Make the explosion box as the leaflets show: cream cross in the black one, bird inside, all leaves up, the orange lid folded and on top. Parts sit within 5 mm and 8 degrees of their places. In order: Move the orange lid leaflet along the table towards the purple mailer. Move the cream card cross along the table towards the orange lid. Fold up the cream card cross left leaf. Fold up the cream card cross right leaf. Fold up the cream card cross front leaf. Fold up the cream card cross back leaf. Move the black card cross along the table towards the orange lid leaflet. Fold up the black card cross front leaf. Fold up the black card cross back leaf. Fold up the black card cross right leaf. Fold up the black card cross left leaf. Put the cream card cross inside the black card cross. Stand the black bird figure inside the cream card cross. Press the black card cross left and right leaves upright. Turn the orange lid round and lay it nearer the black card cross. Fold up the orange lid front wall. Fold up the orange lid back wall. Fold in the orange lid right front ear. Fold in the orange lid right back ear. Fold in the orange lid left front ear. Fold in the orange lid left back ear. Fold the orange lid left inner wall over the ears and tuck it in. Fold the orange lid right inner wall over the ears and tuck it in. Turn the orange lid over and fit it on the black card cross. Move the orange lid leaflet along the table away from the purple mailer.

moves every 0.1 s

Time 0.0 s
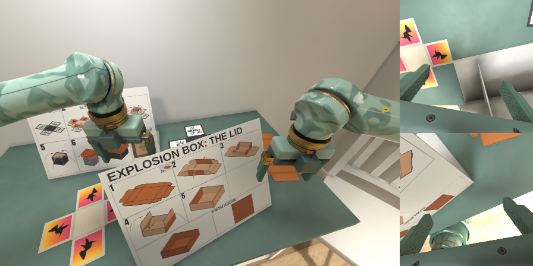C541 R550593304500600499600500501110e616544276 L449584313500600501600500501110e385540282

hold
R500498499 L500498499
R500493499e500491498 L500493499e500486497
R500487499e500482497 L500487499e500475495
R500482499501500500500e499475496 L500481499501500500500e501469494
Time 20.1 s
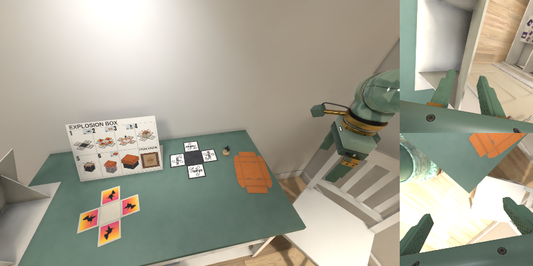C541 R585592316500600500540500591110e627524258 L316617304451586491415450484036e360554242

L516449502
L510458501
L504479500
hold
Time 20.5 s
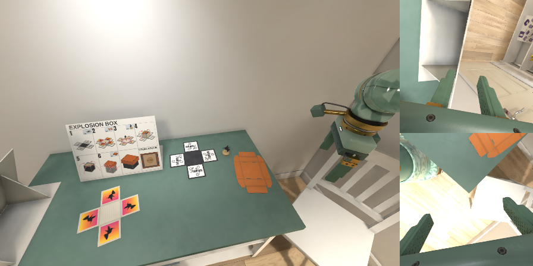C541 R585592316500600500540500591110e627524258 L319604305451586491415450484036e359549239

hold
hold
L510499501504493498540
L520500503509485496540
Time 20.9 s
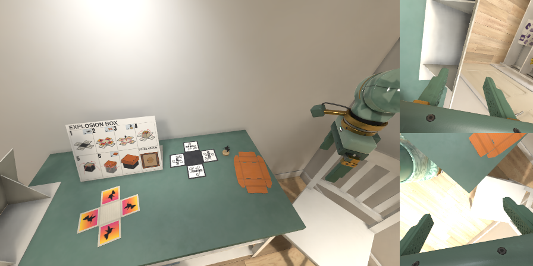C541 R585592316500600500540500591110e627525258 L321604305452587491415451479056e359549239

L530500505513477495540
L536499505515472494534
L538499505515470493500
L538499505514469492500
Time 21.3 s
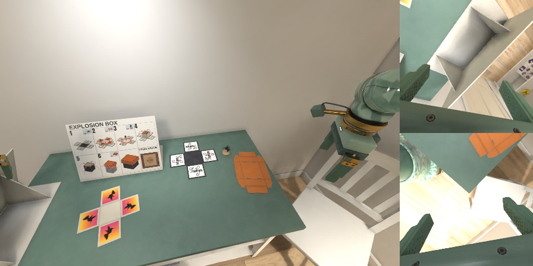C541 R585592316500600500540500591110e627524258 L337604308464593494430469436110e359549239

L539499505512469492500
L540499506511468492500
L540499506510468492500
L540499506509468491500
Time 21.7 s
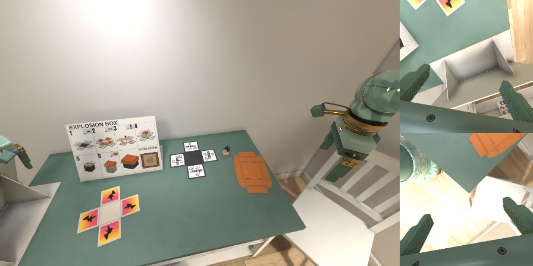C541 R585592316500600500540500591110e627524258 L353604310477597496465488407110e359549240

L540499506508467491500
L539498506507467491500
L539499505506466491500
L539499505505467491500
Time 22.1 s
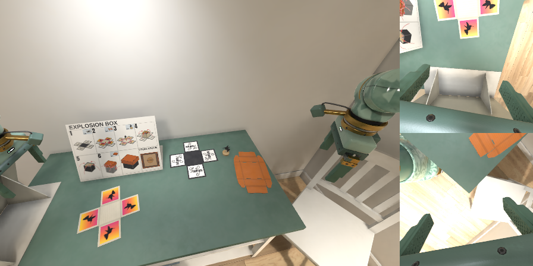C541 R585592316500600500540500591110e627524258 L370603313491600498511499401110e360550242

L534498505503472492500
L526498504502478493500
L514500502501488496500
L505500500
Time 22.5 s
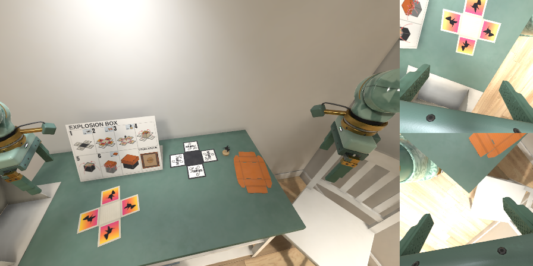C541 R585592316500600500540500591110e627524258 L379603314499600500537500407110e360551244

L500499499500500499500
hold
L500500500
R500503500e501506500 L500503500
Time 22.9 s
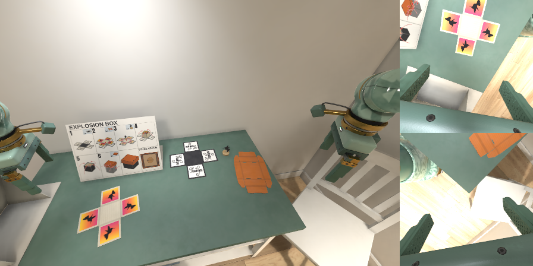C541 R585592316500600500540500591110e627524258 L379603314500600500537500407110e360551244

R500508500e502515501 L500508500e500508500
R500513500e503524501 L500513500e500514500
R500518500e503527501 L500518500e500517501
R500523499e502529501 L500523500e499518501
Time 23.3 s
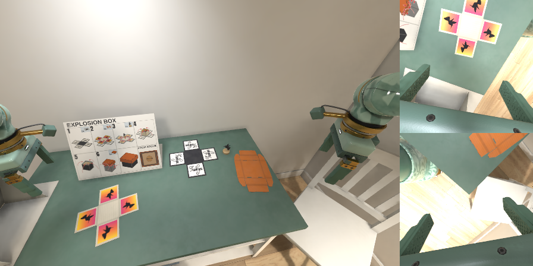C541 R585594315500600500541500591110e628528257 L378604313500600500537500407110e360551243

R500524500e502530501 L500524500e499520500
R500524500e502531501 L500524499e499522501
R500523500e502530501 L500522500e499522501
R500522500e502529502 L500522500e499522501
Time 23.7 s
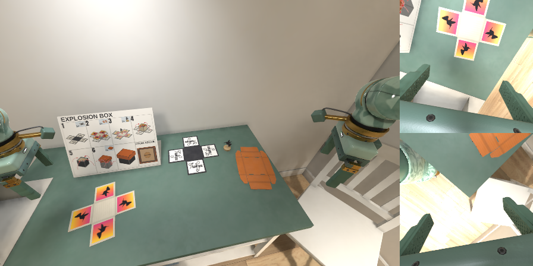C541 R585594313500600500540500591110e629531255 L379605311500600500537500407110e360550241

R500522500e502529502 L500522499e499522501
R500523499499500500500e502529502 L500523499e499522501
R500523499e502529502 L500523500e499521501
R500523500e502529502 L500523500e499521502
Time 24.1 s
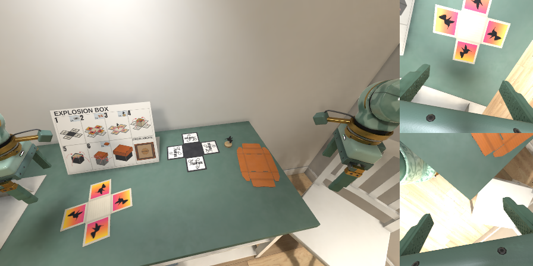C541 R585594310500600499540500592110e630533254 L379605309500600500537500407110e359549239

R500522500e502529501 L500522500e499520501
R500522499e502528501 L500522499e499520501
R500522499e502528501 L500521499e499520501
R500522500e502528501 L500522500e499520501
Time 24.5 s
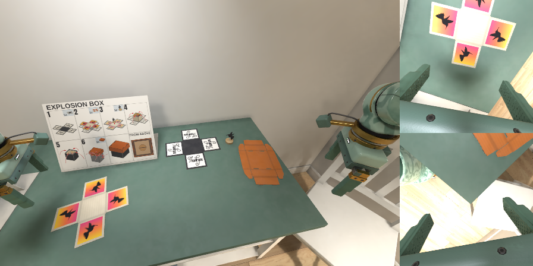C541 R585594307500600500540500591110e630535251 L379605306500600500537500407110e359548236

R500522500e502527501 L500522500499500500500e499518502
R500520500e502525501 L499519500e499516501
R500519499e502524501 L500518499e499516500
R500519499e502525501 L500519499e499516500
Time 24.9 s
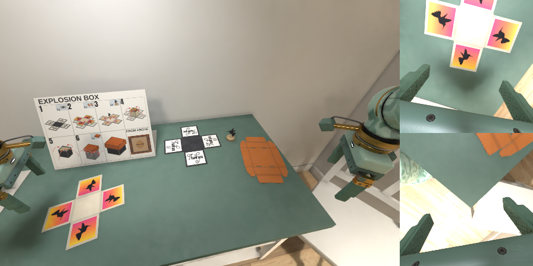C541 R585594304500600500540500591110e631538249 L379605302500600499537499407110e358547234

R500519500e502525501 L500519500e499515500
R500517500e502524501 L500517500e499513499
R500514499e502522500 L500514499501500500500e499511499
R500509499501500500500e502519500 L500508499e499509498
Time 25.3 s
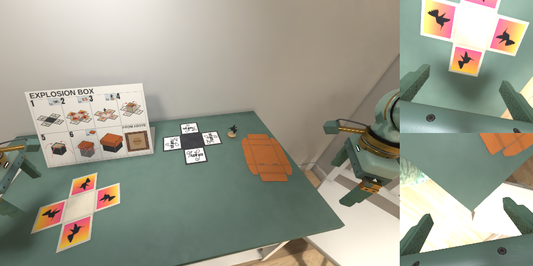C541 R585593301500600500540500591110e632540246 L379603299500600500537500407110e358544230

Re501513499 L500503499
hold
R500499499
hold
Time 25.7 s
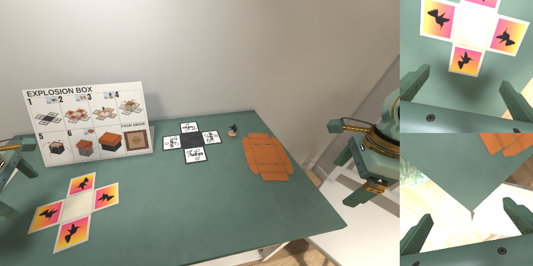C541 R586591300500600501540499592110e632542245 L379602298500600500537500407110e358544229

hold
L499514499
L498529498500499500500
L497544497
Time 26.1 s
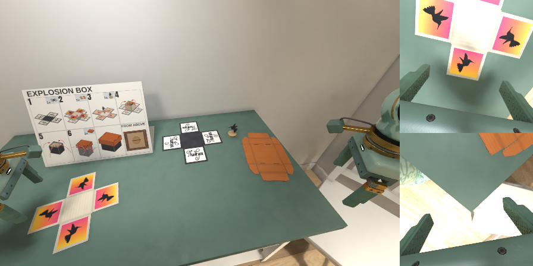C541 R585591300500600500540500592110e632542245 L378610298500600500537500407110e358545229

L497551497
L498552498
L499547498
L500534499
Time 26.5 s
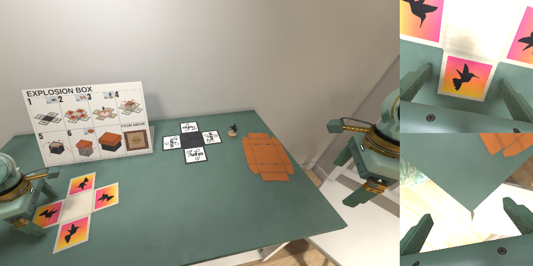C541 R586591300500600500540500592110e632542245 L377631297500600500538500407110e359552231

L501518499
L501507499
hold
hold
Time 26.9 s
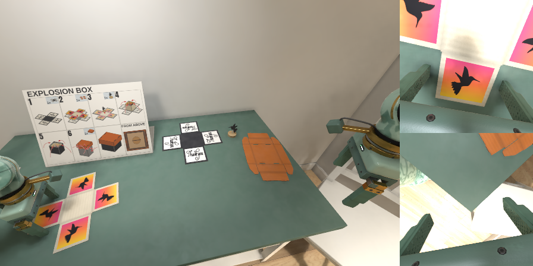C541 R585591300500600500540500592110e632542245 L377632298500600501538501407109e359553232

hold
L500504499
L500501499
hold
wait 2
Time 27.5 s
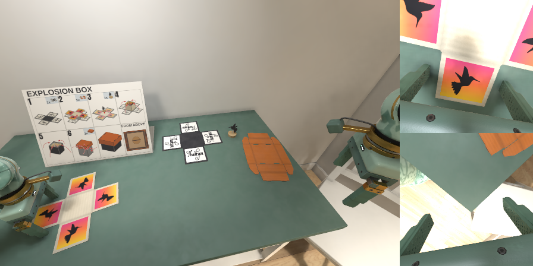C541 R585591300500600500540500592110e632542245 L377632297500600501538501407110e359553232

L500501500499500500466
hold
hold
L501501499
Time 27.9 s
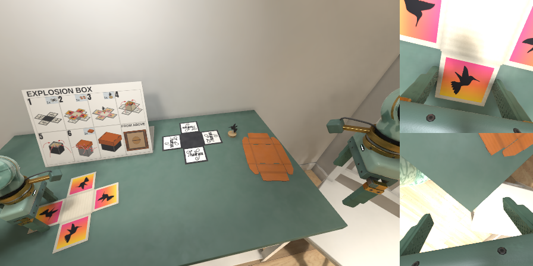C541 R585591300500600500540500592110e632542245 L377632298499600500538501407084e359553232

L501495499
L501486499
L500474500
L500467500
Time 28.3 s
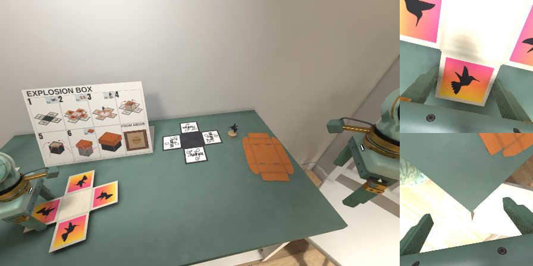C541 R586591300500600500540500592110e632542245 L377626297500600500538500407084e358550231

L500472500
L500485500
hold
hold
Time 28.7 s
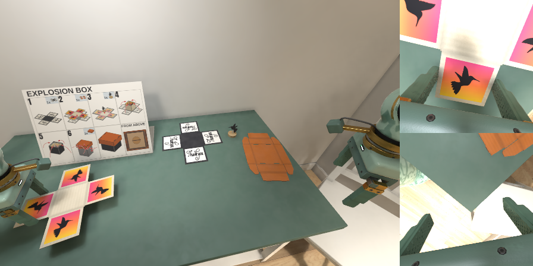C541 R586591300500600500540500592110e632542245 L377619297500600500537500407084e358547230

hold
L513500500500498500500
L528500500500497500500
L541500500500495500500
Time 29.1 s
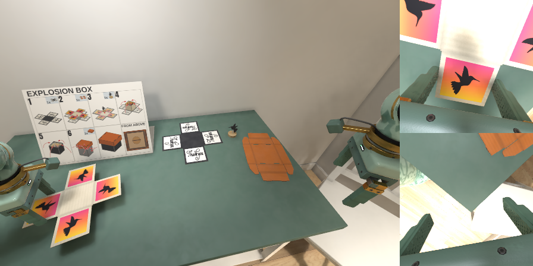C541 R586591300500600500540500592110e632542245 L385619297499600500540500409084e358549231

L549500500500494500500
L554500500500494500500
L553499500500495500500
L554500500499494499500
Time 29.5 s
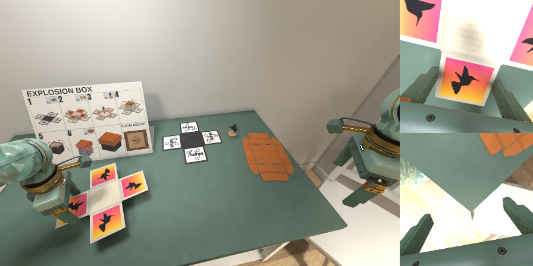C541 R586591300500600500540500592110e632542245 L407619298499600500548501412084e362560240

L554500500499494499500
L553500500500494500500
L553500500500494500500
L553499500500494499500
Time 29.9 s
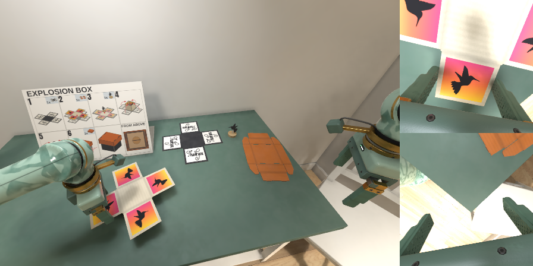C541 R586591300500600500540500592110e632542245 L430619298499600500556500417084e370571254

L553499500500494499500
L553500500500494500500
L554500499500494500500
L554499500500494500500
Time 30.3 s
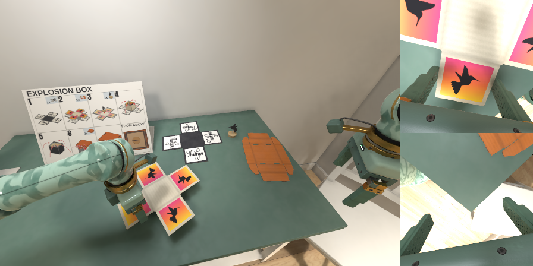C541 R585591300500600500540500592110e632542245 L452619298499600500563500422084e384576271

L553499500500494499500e543507533
L553499500500494499500e545507529
L552502499501494499500e545505525
L544512499501495500500e540510515
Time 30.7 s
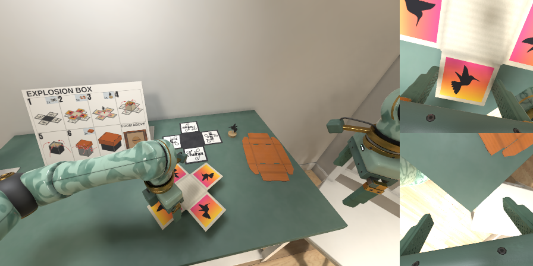C541 R585591300500600500540500592110e632542245 L474620298499600500570501428084e402577284

L534522499500496499500e532519503
L518528499e518524493
L506527500e506522488
L499521500e501516489
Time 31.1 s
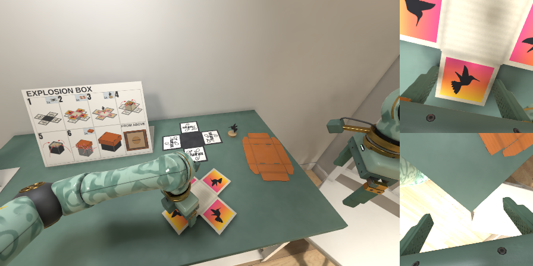C541 R586591300500600500540500592110e632542245 L481631299500600499572500430084e412585283

L499513499e500510492
L499506499
hold
hold
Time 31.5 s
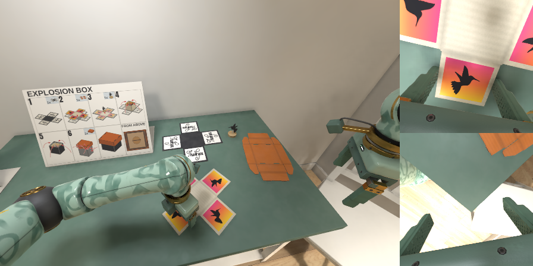C541 R586591300500600500540500592110e632542245 L481632299500600501572501430084e412587282

L499505499499500500514
hold
hold
L498505501
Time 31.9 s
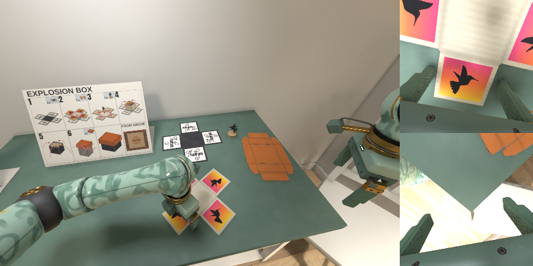C541 R585591300500600500540500592110e632542245 L481632299500600501571501430097e412587282

R493501502500498500500 L498503501
R481503504500493500500 L498500501
R468505507500487500500 L498495501
R457507509500483500500 L498489500
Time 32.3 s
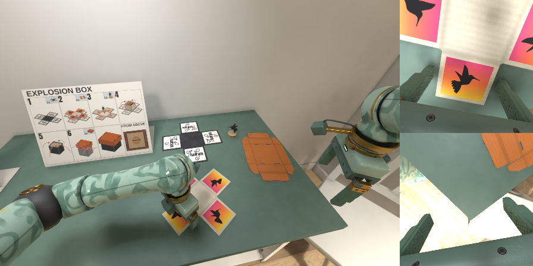C541 R576593302500600500528500596110e630542251 L481631299500600500572500430098e412587282

R451508510500480500500 L498486497
R450508510500479500500 L496487495
R450508510500480500500 L494489494
R450508510500480501500 L492490493
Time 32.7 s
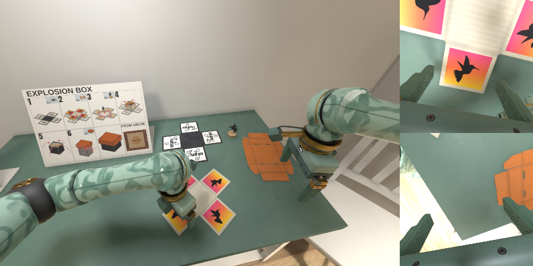C541 R555597306501600500499500600110e620544270 L479626297500600500572500430098e409583284

R449508510500480501500e466504540 L491491491
R449508510500480500500 L491492491
R450508510501480500500 L491492490
R450508510501480501500 L491492491
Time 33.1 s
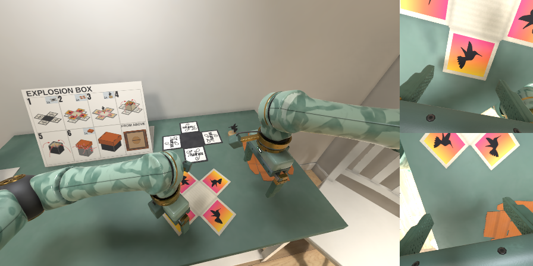C541 R534600311501600500470500595110e605546286 L475622293500600500572500430098e405580284

R450508510501480501500 L492492491e492496498
R450508510500480501500 L492492491e492496498
R451508511500480501500 L492492491e492495498
R451508511501480500500 L491492491
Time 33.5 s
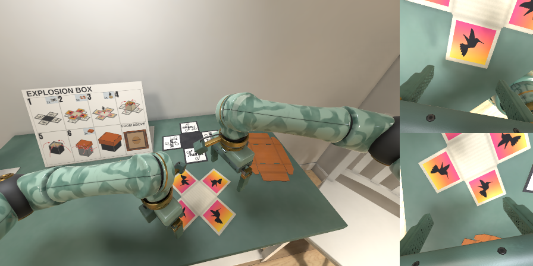C541 R513604315500600499443501582110e586550296 L472619289500600500572500430098e402578283

R455507510501482500500 L492493492
R462506508501485501500 L494494493
R475504505501489501500 L496496495
hold
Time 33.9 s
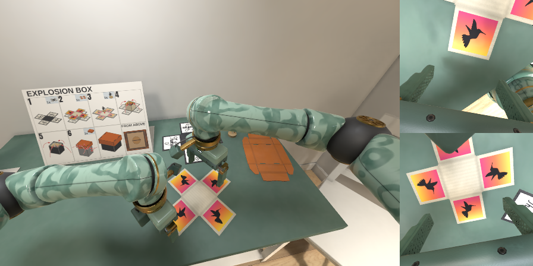C541 R499606318500600500428500570110e570554300 L470617287500600500572500430098e399575283

R499500501 L500499499
hold
hold
hold
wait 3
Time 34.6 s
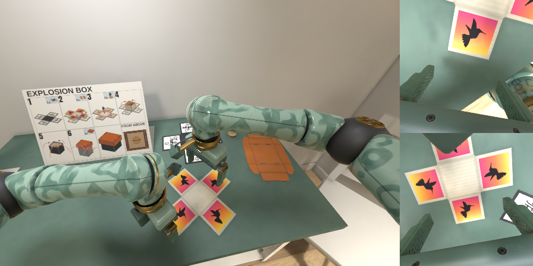C541 R500606318500600500428500570110e570554300 L470617287500600500572500430098e399575283

R501511498500500500460 L500505500500500501460
R501524497500501500460 L501511501499500501460
R501536496500501500460 L502516502498500502460
R501542495500501500468e500532492 L502519502499501502475
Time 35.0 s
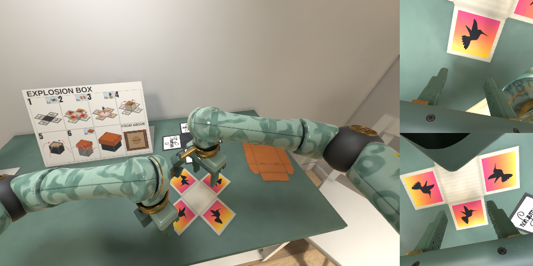C541 R500615317500600500429500570062e570560299 L470621287498600498572500430057e400578282

R501546495500501500500e499535490 L501521501
R501544497 L500521499500500500500
R500531499 L500516499
R500517499 L500512500
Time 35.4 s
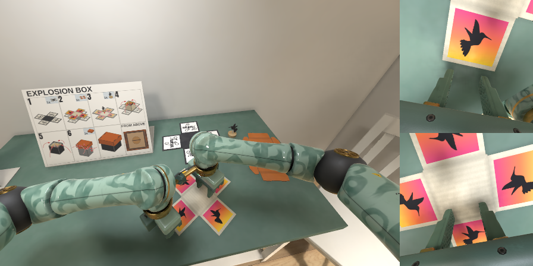C541 R500632316500600499430500571040e569572295 L470629288497600498571500430041e401584279

R500509499 L500508500e501509493
R501510499 L500506500
L500504500
hold
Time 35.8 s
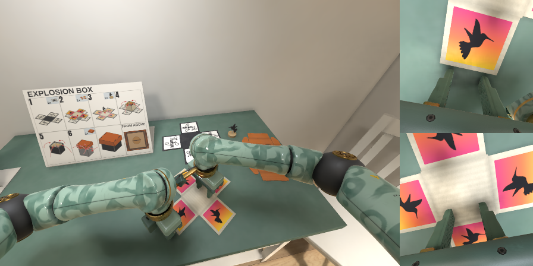C541 R500633317500600500430500571040e569573296 L470632288497600498571501430041e401587278

hold
L499501499500496502500
L499501499500492504500
L502501501500494503500
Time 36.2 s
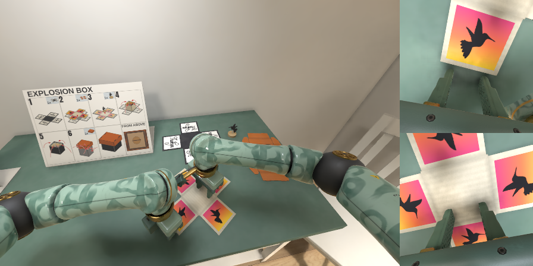C541 R500633317500600500430500571040e569573296 L470632288495600498575502434041e402585279

L504502504
R500509499 L506502507
R499509498 L506502508501499500500
L505501507
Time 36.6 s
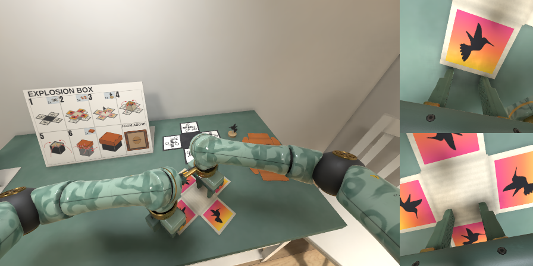C541 R500633317500600500430500571040e569573296 L472632289494600497576503435040e404585280

hold
hold
L503499505496498495500
L503497505491498490500
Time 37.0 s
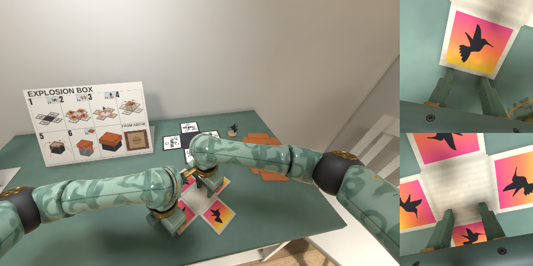C541 R500633317501600501429500571040e569573296 L472632289496600494576499435041e403585280

L503496505493499491500
L503498505497502494500
L503499506500508496500
L502499506503511496500
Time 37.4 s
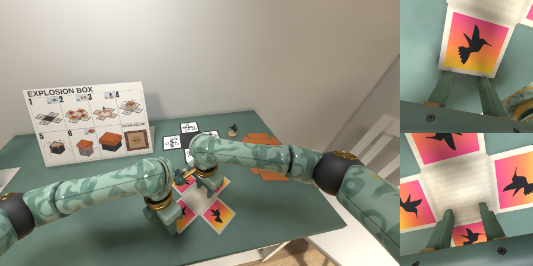C541 R500633317501600501429500571040e569573296 L472631289504599485571487431041e401586278

L502498505509508494500e494511487
L502496504515504491500
L504494504518501490500
L505491505517500491500
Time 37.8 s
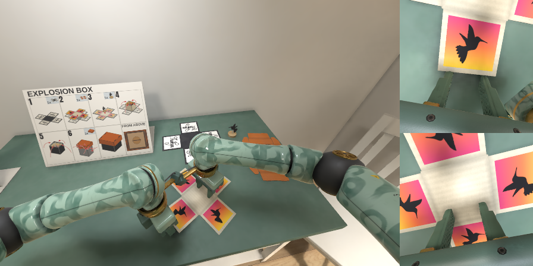C541 R500633317501600501430500571040e569573296 L472630290512599502565493424041e397591271

L506486506512500495500
L507483507507500500500
L509483509504500502500
L511483510
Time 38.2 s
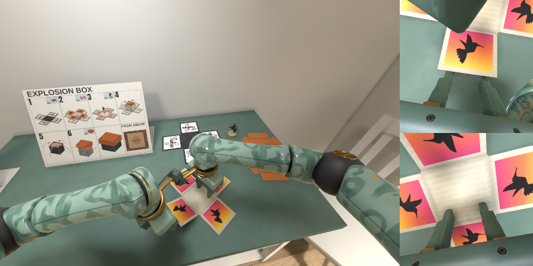C541 R500633317500600501430500571040e569573296 L474624292514598515566502425041e397589273

L512483512500498500500
L514485514499496499500
L515492515500495498500e515499510
L515500515501495497500
